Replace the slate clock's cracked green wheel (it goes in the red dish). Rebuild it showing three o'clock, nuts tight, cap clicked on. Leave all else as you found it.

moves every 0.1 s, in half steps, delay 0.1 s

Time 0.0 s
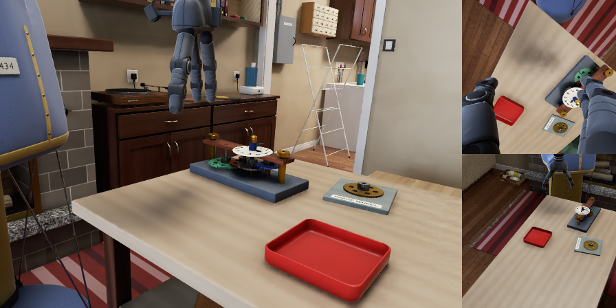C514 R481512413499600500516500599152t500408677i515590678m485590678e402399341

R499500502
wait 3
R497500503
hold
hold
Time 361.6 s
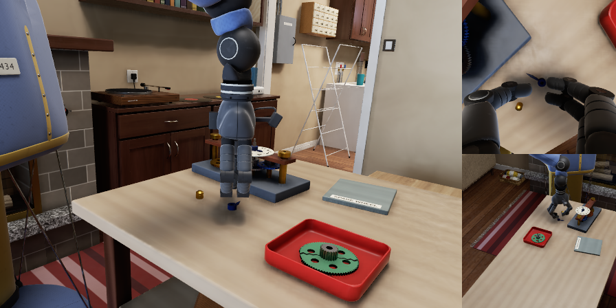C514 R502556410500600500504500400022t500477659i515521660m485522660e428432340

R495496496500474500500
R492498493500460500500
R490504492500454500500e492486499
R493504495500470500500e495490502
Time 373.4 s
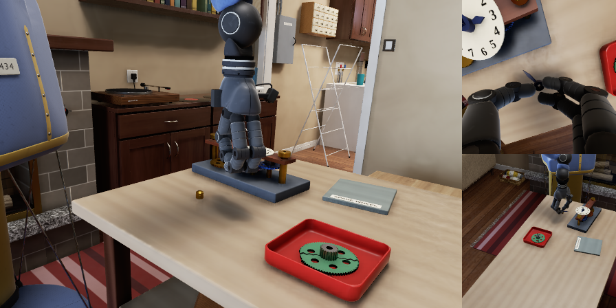C514 R503544415500600500537500407007t500483659i515515661m485509659e427423344

R526450588500538500500i500494497m500499500
R526462588500538500500t500503499
R525476585500538500500e540490567
R518492570500530500500i500493496m500499499
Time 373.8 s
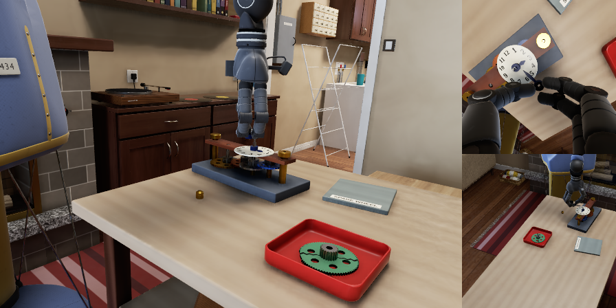C514 R509532434500600500509500400006t500483659i515514661m485508659e435419358

R511508546500518500500
R505514521500510500500t500504498m500498499
R502508507
hold
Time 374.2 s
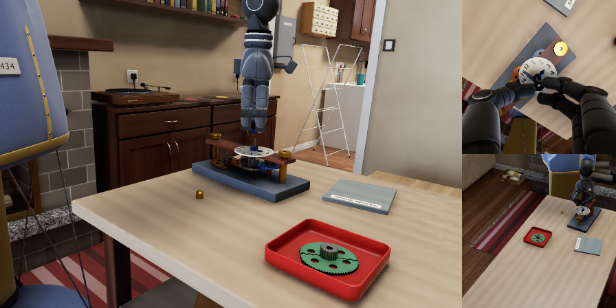C514 R513533444500600499492499400006t500483659i515514661m485507658e441420367

hold
hold
R498508506501496498500
R495516507500492500500
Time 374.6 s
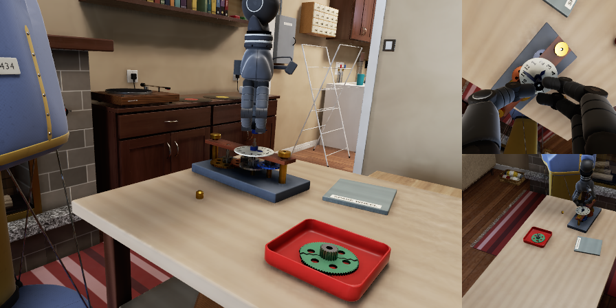C514 R513533444500600500492500400005t500483659i515514661m485506658e441420367

R496518505
R499514504
R499512502
R497512501
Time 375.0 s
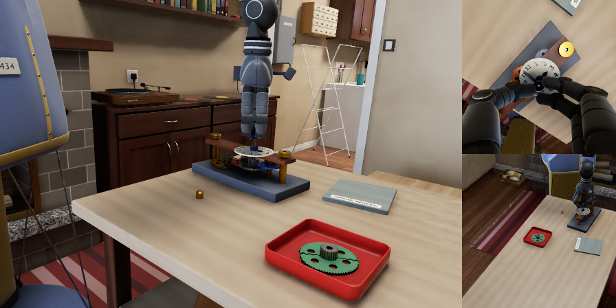C514 R512536445500600500496500400005t500483659i515514661m485506658e442421367

R497514501
R499512502t500503499i500494497m500501501
R499512502t500502500i500495498m500502502
R497514503
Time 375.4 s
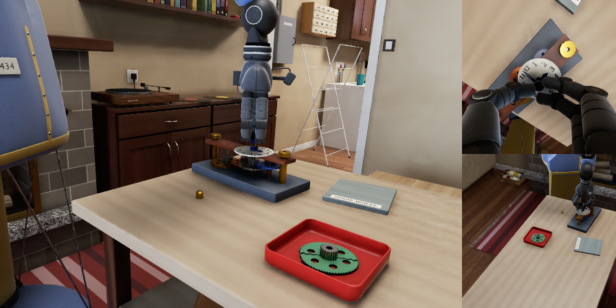C514 R512539445500600500495500400005t500483659i515514661m485506658e443423366

R497510503
Rm500501500
Rt500502499i500494497
hold
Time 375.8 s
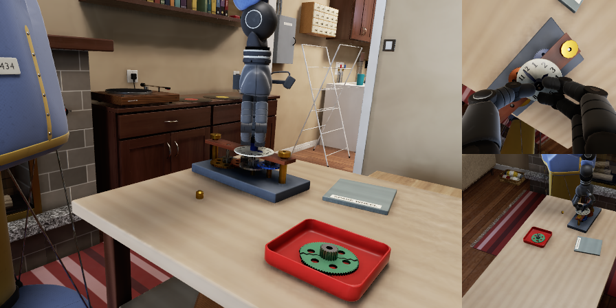C514 R512540445500600500495500400006t500483659i515514661m485508660e443424366

Ri500496498
Rt500501500i500499499
Rt500499500i500501500
Rt500497500i500502500m500502500
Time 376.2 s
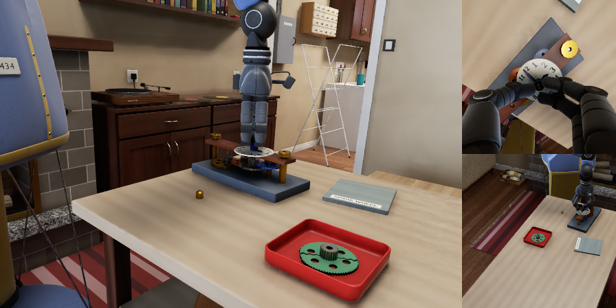C514 R512540445500600500495500400006t500483659i515515661m485508659e443424366

Rt500496500i500504500m500504500
Rt500495500i500505500m500505500
Rt500496500i500506500m500511501
R499500502i500504499
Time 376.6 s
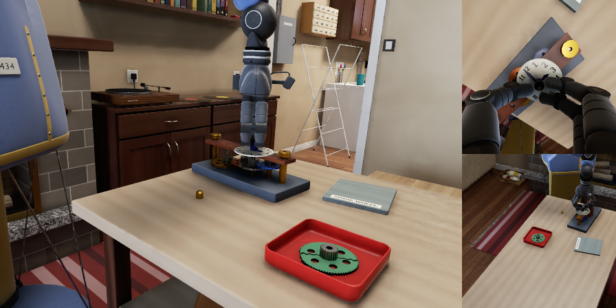C514 R512541445500600500496500400014t500479659i515518661m485512659e443424366

Rt500500499i500502499m500507500
hold
hold
Rm500501500
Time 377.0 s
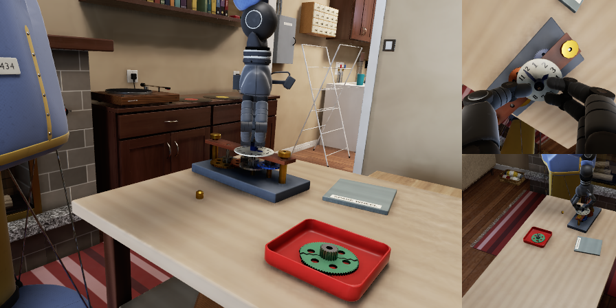C514 R512541445500600500496500400022t500477658i515522660m485521660e443424366

hold
R499492502
R497484501
R494478500500504500500
R487476493500514500500
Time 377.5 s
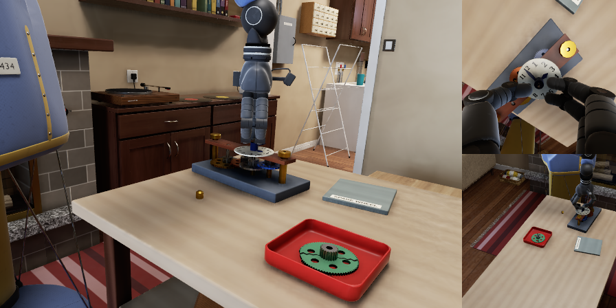C514 R512539445500600500496500400022t500477658i515522660m485521660e443423366

R470486477500534500500e475490470
R450500461500556500500e462478459
R435518449500574500500e457492442
R428530447500582500500e462520427
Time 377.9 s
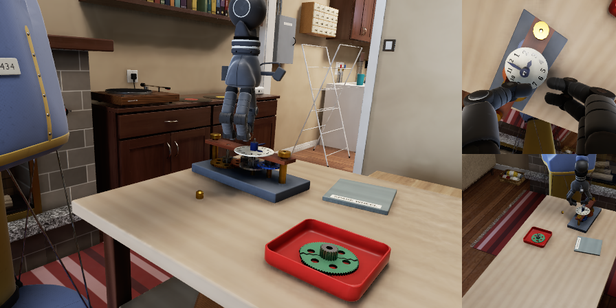C514 R506536440500600500470500405022t500477658i515522660m485521660e437420360

R428546445500582500500e467540425
R435552449500576500500e469542432
R444558459499564502500e478544443
R456558468499552502500e486542457
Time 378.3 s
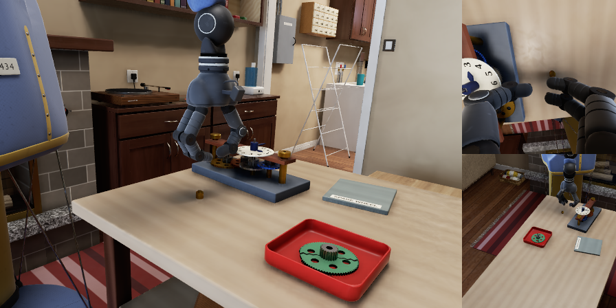C514 R489547426501600500417501444022t500477658i515522660m485521660e429427344

R473548482499532502500e493532472
R486536493500514500500e498520487
R496518499
R497506501
